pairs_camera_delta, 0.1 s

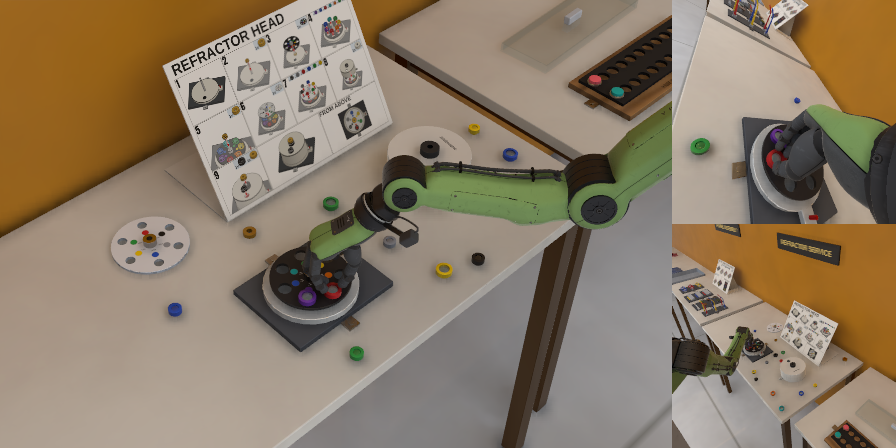R -5 93 1651, -3 71 71, -99 6 -10, 14, tips 15 31 125, 24 62 125, 6 59 126, -10 38 64. Base. Camera 1286, 1 -71 -70

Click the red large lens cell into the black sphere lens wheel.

position x=-3 y=+11 z=+9 rotation rx=-0.5 ry=+1.1 rz=-0.4 grip=-14 thumb thumb_x=+0 thumb_y=+6 thumb_z=+0 index index_x=-1 index_y=-5 index_z=+0 middle middle_x=+0 middle_y=-6 middle_z=+0 ring ring_x=+0 ring_y=+2 ring_z=+3 | base forward=+0 left=+0 turn_left=+0.0
